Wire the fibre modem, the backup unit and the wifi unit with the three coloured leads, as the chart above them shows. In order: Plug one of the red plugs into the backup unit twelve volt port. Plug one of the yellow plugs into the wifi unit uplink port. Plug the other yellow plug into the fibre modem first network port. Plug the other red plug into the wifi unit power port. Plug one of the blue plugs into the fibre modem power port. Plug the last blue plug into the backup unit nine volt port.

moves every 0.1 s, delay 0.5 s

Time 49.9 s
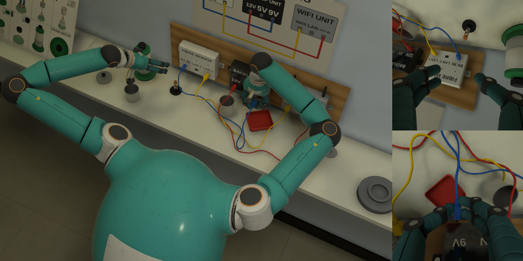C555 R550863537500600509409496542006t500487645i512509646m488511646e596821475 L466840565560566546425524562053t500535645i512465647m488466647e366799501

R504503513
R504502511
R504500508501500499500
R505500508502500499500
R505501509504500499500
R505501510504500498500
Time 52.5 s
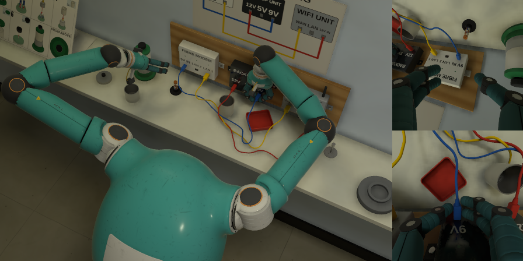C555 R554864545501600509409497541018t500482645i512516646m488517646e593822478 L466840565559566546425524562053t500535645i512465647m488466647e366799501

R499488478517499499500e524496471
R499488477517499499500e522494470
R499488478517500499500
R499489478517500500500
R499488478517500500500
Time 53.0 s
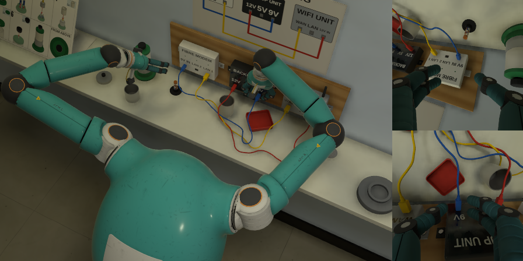C555 R553854539503596528408492539041t500470646i512528647m488528647e600818470 L466840565560566546425524562053t500535645i512465647m488466647e366799501

R499488479517501499500
R498490480516501500500
R498491483514501500500
R500494488509501500500
R500496493505500500500
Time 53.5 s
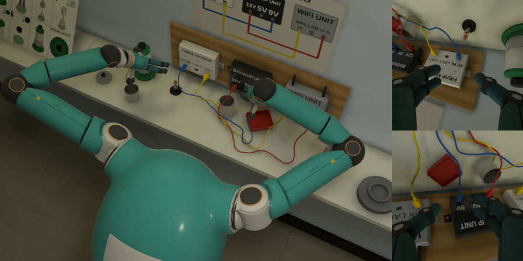C555 R552846527505581558408481534052t500465646i512534647m488534647e611816453 L466840565560566546425524562053t500535645i512465647m488466647e366799501

R500498497502500500500
hold
hold
hold
hold
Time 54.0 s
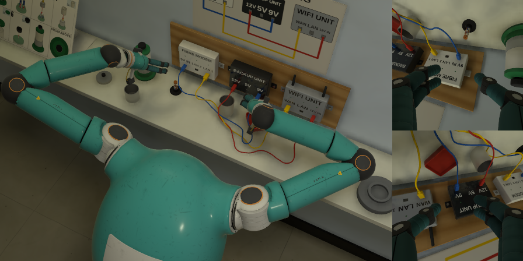C555 R551842519506566575408474530052t500465646i512534647m488534647e614816444 L466840565560566546425524562053t500535645i512465647m488466647e366799501

hold
hold
hold
hold
hold
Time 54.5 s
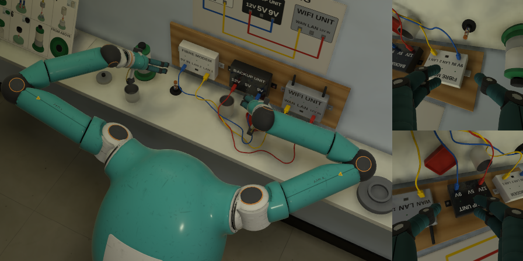C555 R551841519506566575408474530052t500465646i512534647m488534647e615816444 L466840565559566546425524562053t500535645i512465647m488466647e366799501

hold
hold
hold
hold
hold
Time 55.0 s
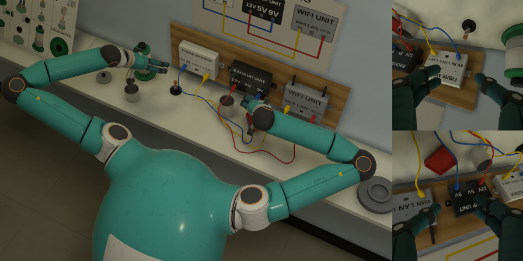C555 R551841519506566575408474530052t500465646i512534647m488534647e615816444 L466840565559566546425524562053t500535645i512465647m488466647e366799501

done
